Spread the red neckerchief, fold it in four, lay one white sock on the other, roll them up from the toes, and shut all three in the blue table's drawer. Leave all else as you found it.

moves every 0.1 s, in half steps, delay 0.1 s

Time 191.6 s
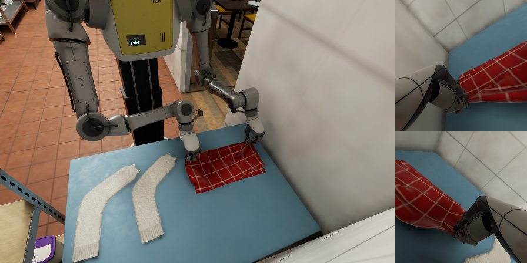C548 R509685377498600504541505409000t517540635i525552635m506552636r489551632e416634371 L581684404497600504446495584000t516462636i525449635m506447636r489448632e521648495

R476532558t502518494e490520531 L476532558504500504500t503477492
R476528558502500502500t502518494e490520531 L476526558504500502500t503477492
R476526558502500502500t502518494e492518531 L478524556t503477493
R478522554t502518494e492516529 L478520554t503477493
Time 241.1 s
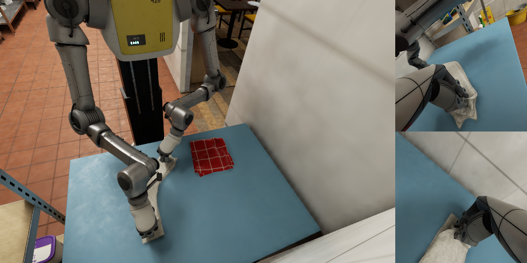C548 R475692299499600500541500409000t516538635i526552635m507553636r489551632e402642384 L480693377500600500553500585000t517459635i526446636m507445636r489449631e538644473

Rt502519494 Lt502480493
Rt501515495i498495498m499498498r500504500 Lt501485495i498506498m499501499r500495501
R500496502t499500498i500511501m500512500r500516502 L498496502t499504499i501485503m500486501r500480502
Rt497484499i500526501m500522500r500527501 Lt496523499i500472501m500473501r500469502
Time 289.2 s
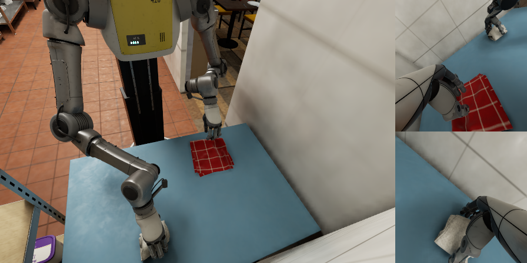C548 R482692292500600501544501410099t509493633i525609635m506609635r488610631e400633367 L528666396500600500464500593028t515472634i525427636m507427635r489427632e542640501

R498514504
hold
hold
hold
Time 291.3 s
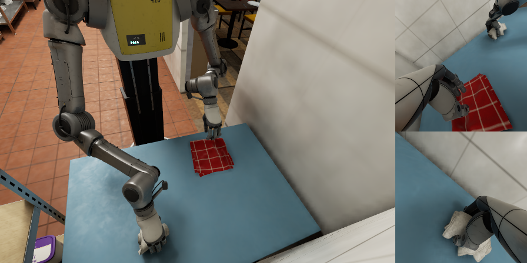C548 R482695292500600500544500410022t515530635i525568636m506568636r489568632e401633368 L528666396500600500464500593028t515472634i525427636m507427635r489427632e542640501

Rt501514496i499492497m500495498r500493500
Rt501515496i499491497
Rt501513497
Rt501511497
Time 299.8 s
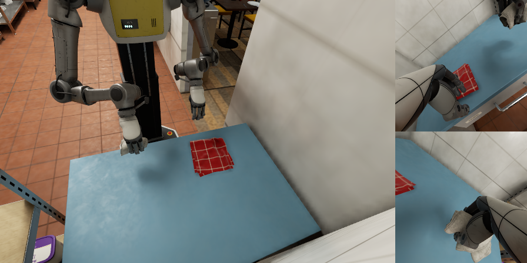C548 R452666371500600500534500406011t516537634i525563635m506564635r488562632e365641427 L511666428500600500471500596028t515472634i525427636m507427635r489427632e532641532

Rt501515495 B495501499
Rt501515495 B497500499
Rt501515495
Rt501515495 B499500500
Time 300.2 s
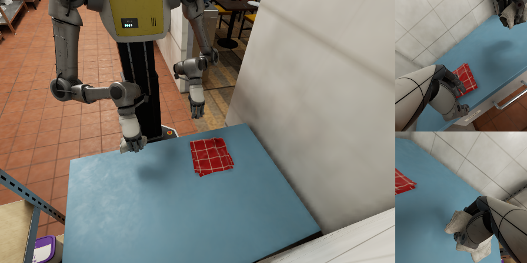C548 R452666373500600500533500406011t516537634i525563635m506564635r488562632e365641429 L510666429500600500471500596028t515472634i525427636m507427635r489427632e531641533

Rt501515495 B498501500
Rt501515495 B496501499
Rt501515495 B495501499
Rt501515495 B494501499
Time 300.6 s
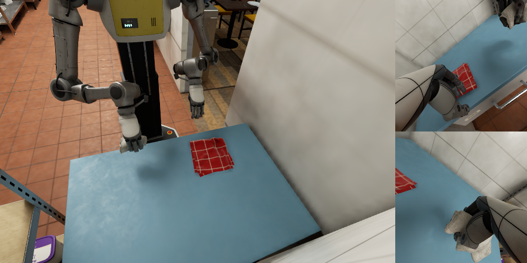C548 R451666374500600500533500406011t516537634i525563635m506564635r488562632e364641430 L510666431500600500471500596028t515472634i525427636m507427635r489427632e531641535

Rt501515495 B492501498
Rt501515495 B491501497
Rt501515495 B490501497
Rt501515495 B490502498
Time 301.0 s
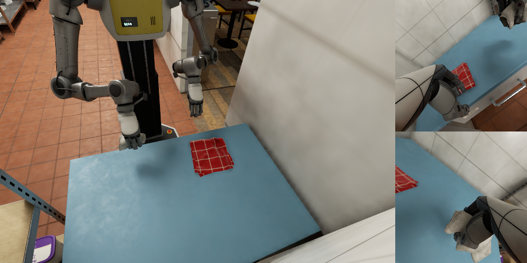C548 R449666378500600500533500405011t516537634i525563635m506564635r488562632e363641434 L508666434500600500472500596028t515472634i525427636m507427635r489427632e530641537

Rt501515495 B490502498
Rt501515495 B490502498
Rt501515495 B489501497
Rt501515495 B490501497
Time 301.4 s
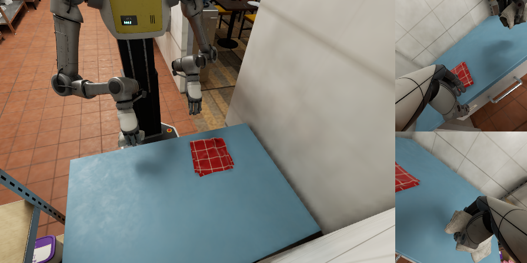C548 R447666382500600500532500405011t516537634i525563635m506564635r488562632e361641438 L506666437500600500472500596028t515472634i525427636m507427635r489427632e529641541

Rt501515495 B491501498
Rt501515495 B492502498
Rt501515495 B493502498
Rt501515495 B494501499
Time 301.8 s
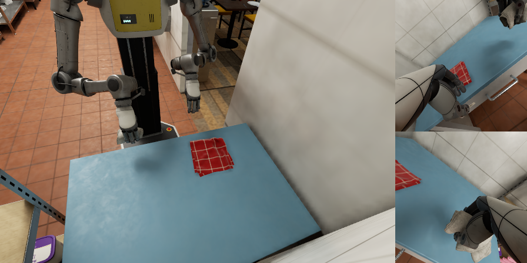C548 R445666385500600500531500405011t516537634i525563635m506564635r488562632e360641442 L505666440500600500473500596028t515472634i525427636m507427635r489427632e528641543

Rt501515495 B496500499
Rt501515495 B497500499
Rt501515495
Rt501515495
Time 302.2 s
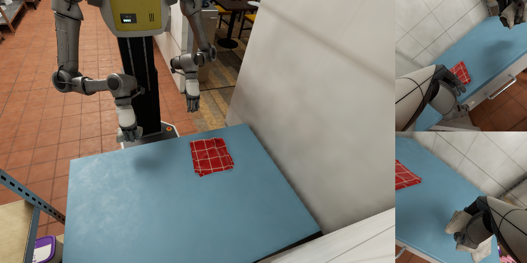C548 R445666386500600500531500405011t516537634i525563635m506564635r488562632e359641444 L504666441500600500473500596028t515472634i525427636m507427635r489427632e528641544

Rt501515495 B498501500
Rt501515495 B496501499
Rt501515495 B494501498
Rt501515495 B492501498
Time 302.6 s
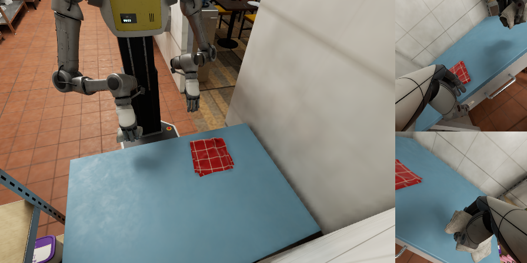C548 R444666387500600500531500405011t516537634i525563635m506564635r488562632e358641445 L504666442500600500473500596028t515472634i525427636m507427635r489427632e528641546

Rt501515495 B491501498
Rt501515495 B491501498
Rt501515495 B490502498
Rt501515495 B489502498
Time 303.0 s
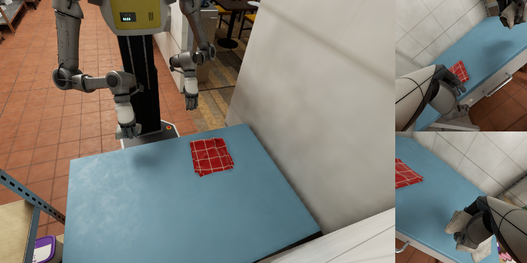C548 R442666391500600500530500405011t516537634i525563635m506564635r488562632e357641449 L502666446500600500474500597028t515472634i525427636m507427635r489427632e527641549

Rt501515495 B489502497
Rt501515495 B490501497
Rt501515495 B490502497
Rt501515495 B490501498
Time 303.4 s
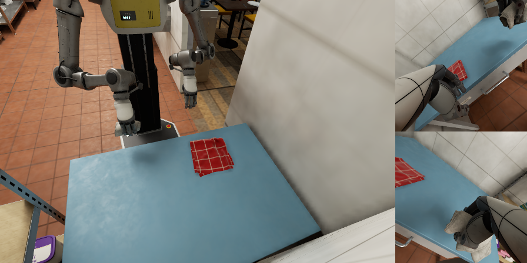C548 R440666395500600500530500404011t516537634i525563635m506564635r488562632e355641454 L501666449500600500475500597028t515472634i525427636m507427635r489427632e526641552

Rt501515495 B491501498
Rt501515495 B493501499
Rt501515495 B494501499
Rt501515495 B496501499
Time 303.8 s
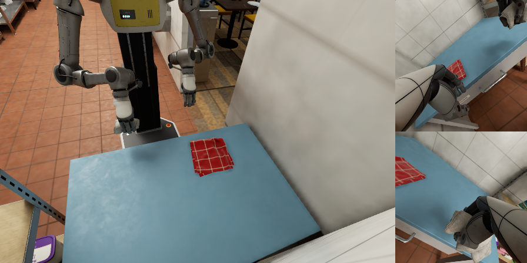C548 R439666398500600500529500404011t516537634i525563635m506564635r488562632e354641458 L500666452500600500475500597028t515472634i525427636m507427635r489427632e525641555

Rt501515495 B497501499
Rt501515495
Rt501515495 B498500499
Rt501515495 B497500499
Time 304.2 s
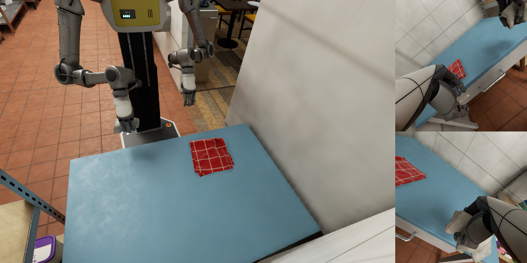C548 R438666399500600500529500404011t516537634i525563635m506564635r488562632e354641459 L500666453500600500475500597028t515472634i525427636m507427635r489427632e525641556

Rt501515495 B494501499
Rt501515495 B492501498
Rt501515495 B491501498
Rt501515495 B491502498
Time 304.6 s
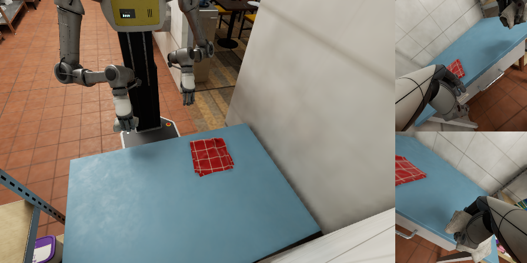C548 R437666402500600500529500404011t516537634i525563635m506564635r488562632e353641462 L498666455500600500476500597028t515472634i525427636m507427635r489427632e525641558

Rt501515495 B490502498
Rt501515495 B491501497
Rt501515495 B493501498
Rt501515495 B495501499
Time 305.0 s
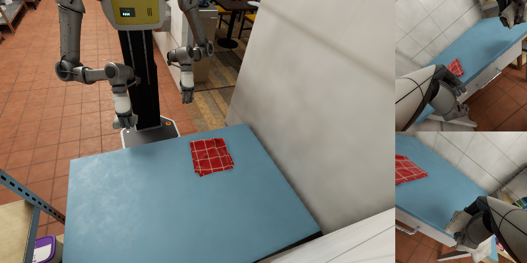C548 R435666405500600500528500404011t516537634i525563635m506564635r488562632e352641466 L497666458500600500476500597028t515472634i525427636m507427635r489427632e524641561

Rt501515495
Rt501515495
Rt501515495
Rt501515495
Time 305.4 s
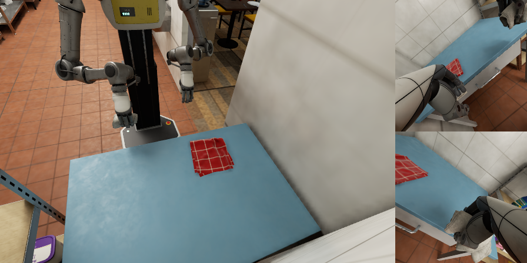C548 R435666406500600500528500404011t516537634i525563635m506564635r488562632e351641466 L497666459500600500476500597028t515472634i525427636m507427635r489427632e524641561

Rt501515495
Rt501515495
Rt501515495
Rt501515495
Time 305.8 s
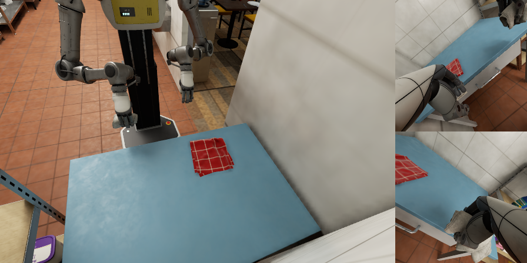C548 R435666406500600500528500404011t516537634i525563635m506564635r488562632e351641467 L497666459500600500476500597028t515472634i525427636m507427635r489427632e524641561

Rt501515495
Rt501515495
Rt501515495
Rt501515495
Rt501515495
Rt501515495
Rt501515495 L492506495496500498500
Rt501515495 L479520479488498497500
Rt501515495 L463534464477496494500
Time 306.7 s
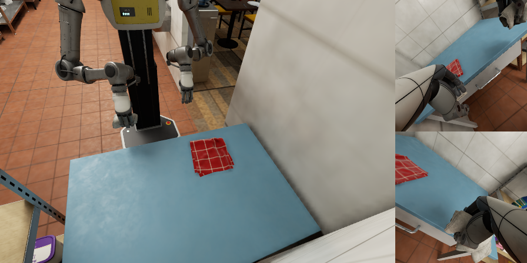C548 R435666406500600500528500404011t516537634i525563635m506564635r488562632e351641466 L494669456501600495476506597028t515472634i525428636m507427635r489427632e522642561

Rt501515495 L453544453471494492500
Rt501515495 L446550448467494490500
Rt501515495 L444552444465494490500e428522497
Rt501515495 L448556445465496490500
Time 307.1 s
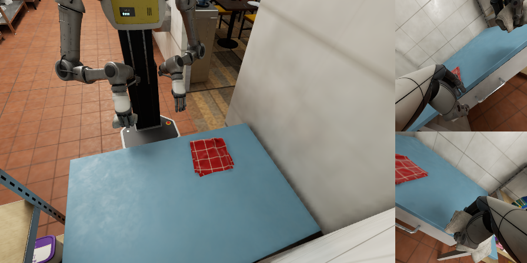C548 R435666406500600500528500404011t516537634i525563635m506564635r488562632e351641466 L484679443509596474473528592028t515472634i525428636m507427635r489427632e507647562

Rt501515495 L456562449465496490500
Rt501515495 L467572454474498494500
Rt501515495 L479582457e464510468
Rt501515495 L493586462494500500500e499506452
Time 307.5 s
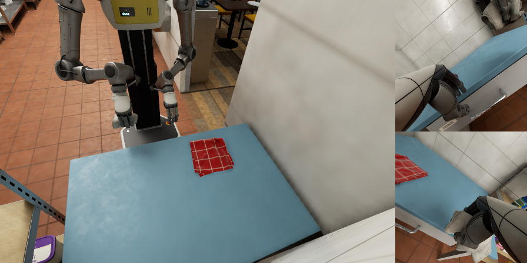C548 R435666406500600500528500404011t516537634i525563635m506564635r488562632e351641466 L479692434513591461473541587028t515472634i525428636m507427635r489427632e496649558

Rt501515495 L504586468e524500444
Rt501515495 L508574473e523498450
Rt501515495 L509558479e509500461
Rt501515495 L505538490
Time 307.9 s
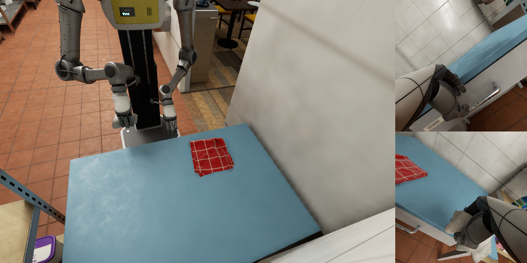C548 R435666405500600500528500404011t516537634i525563635m506564635r488562632e351641466 L480708428513591460472543586028t515472634i525428636m507427635r489427632e498650548

Rt501515495
Rt501515495 L500502502
Rt501515495
Rt501515495
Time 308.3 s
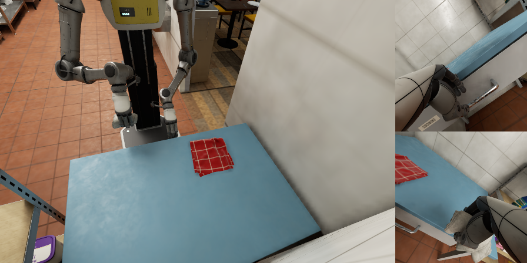C548 R435666406500600500528500404011t516537634i525563635m506564635r488562632e351641466 L480710427513591460472542586028t515472634i525428636m507427635r489427632e498650547

Rt501515495
Rt501515495
Rt501515495 L502498500
Rt501515495
Rt501515495 L502498502
Rt501515495
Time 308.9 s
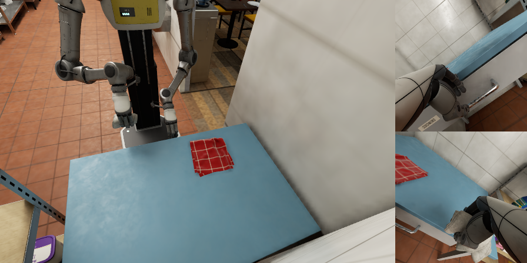C548 R435666406500600500528500404011t516537634i525563635m506564635r488562632e351641466 L480710427513591460472542586028t515472634i525428636m507427635r489427632e499650547

Rt501515495
Rt501515495
Rt501515495
Rt501515495
Rt501515495
Rt501515495
Rt501515495
Rt501515495
Rt501515495
Rt501515495 L502508498
Rt501515495 L505526490
Rt501515495 L509540481
Rt501515495 L509544479
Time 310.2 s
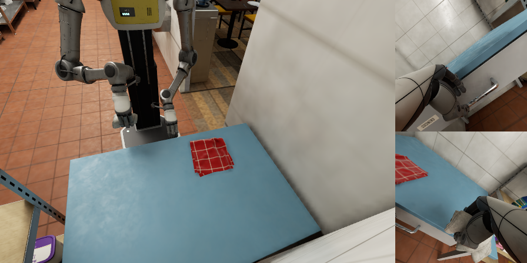C548 R435666406500600500528500404011t516537634i525563635m506564635r488562632e351641466 L481713426513591460472543586028t515472634i525428636m507427635r489427632e499650543

Rt501515495 L507540481
Rt501515495 L507534483
Rt501515495 L505526490
Rt501515495
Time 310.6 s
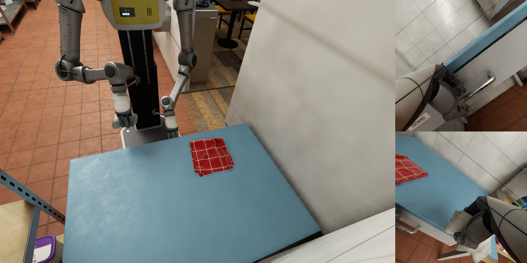C548 R435666406500600500528500404011t516537634i525563635m506564635r488562632e351641466 L483722422513590459473543586027t515472634i525428636m507429635r489427632e499649536

Rt501515495
Rt501515495 Lm500498500
Rt501515495
Rt501515495 Lt500501501i500501500m500499501r500501500
Rt501515495 Lt500498501i500504500m500503501r500504500
Rt501515495 L500500502t501496500i500506500m500504500r500506500
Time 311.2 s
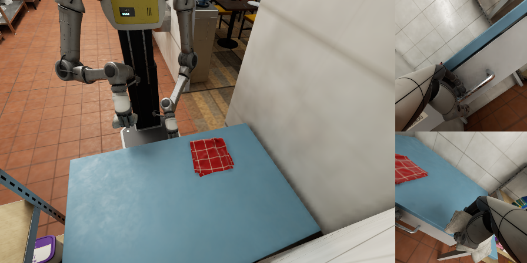C548 R435666406500600500528500404011t516537634i525563635m506564635r488562632e351641466 L483723422513590459472543586028t515472634i525428636m507429635r489428632e499649536

Rt501515495 Lt501494500i500506500m500506500r500506500
Rt501515495 L498498504t501494500i500506500m500506500r500506500
Rt501515495 L498498506i500506500m500505500r500506500
Rt501515495 Lt501495500i500504500m500506500r500506500
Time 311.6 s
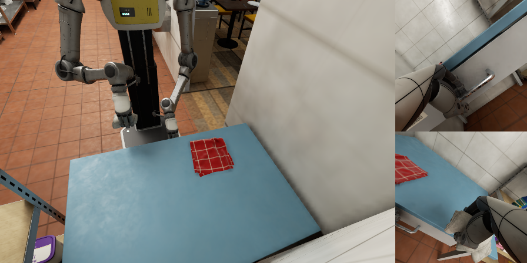C548 R435666406500600500528500404011t516537634i525563635m506564635r488562632e351641466 L483723422513590459472543586014t516465635i526435636m507435636r489435632e499649536

Rt501515495 L498498506t501495500i499501499m500501499r500501499
Rt501515495 L499500508t501495500
Rt501515495 Lt501495500
Rt501515495 L498498506t501495500
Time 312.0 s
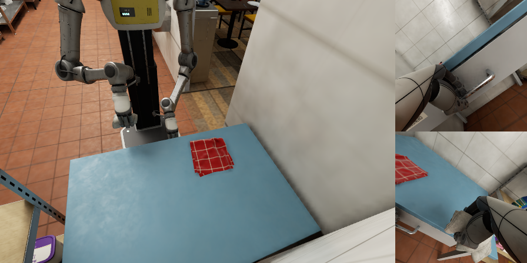C548 R435666405500600500528500404011t516537634i525563635m506564635r488562632e351641466 L482723422513591460473542586009t517460635i525435636m507436636r489436632e499649536

Rt501515495 L495498514t501495500
Rt501515495 L492498527t501493497i499506498m500504498
Rt501515495 L483498547t502481491i498514495m499509496r500504498
Rt501515495 L476498564t503470485i497521492m499513495r500506498
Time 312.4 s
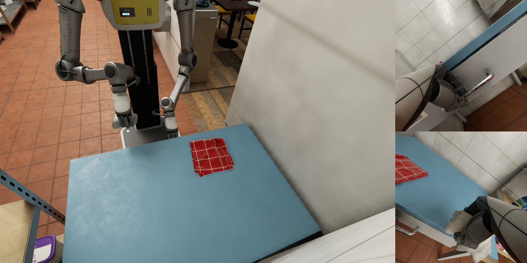C548 R435666405500600500528500404011t516537634i525563635m506564635r488562632e351641467 L481723425513591460472542586006t517457634i525434636m507435636r488434632e498649541

Rt501515495 L469496578t503469484i497521491m499513494r500506498
Rt501515495 L468496584t503470485i498519492m500511495
Rt501515495 L466496591t503469484
Rt501515495 L464496591t503469484e499494568
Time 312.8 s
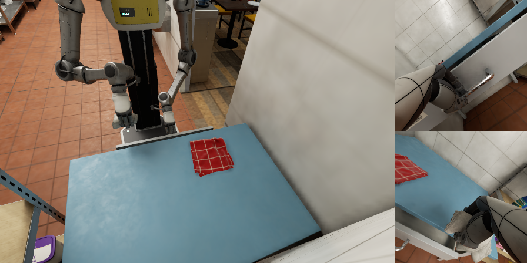C548 R435666406500600500528500404011t516537634i525563635m506564635r488562632e351641467 L476723440513591460473542586003t517456634i525437635m507437635r488436631e497650554

Rt501515495 L464494593t503469484e499492566
Rt501515495 L464494593t503470484
Rt501515495 L462496593t503469484
Rt501515495 L462496593t503469484
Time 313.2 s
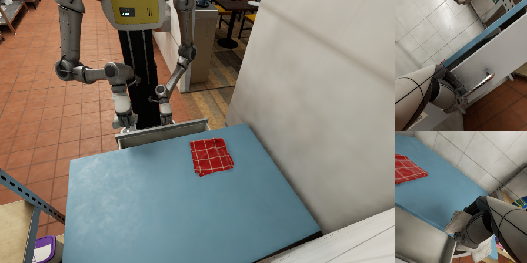C548 R435666405500600500528500404011t516537634i525563635m506564635r488562632e351641466 L469723459513591460472542586003t517456633i525437635m507437635r488436631e496648568

Rt501515495 L462494593t503470485r500505498
Rt501515495 L462494591t503470485
Rt501515495 L462496587t503470485
Rt501515495 L464494583t503470485
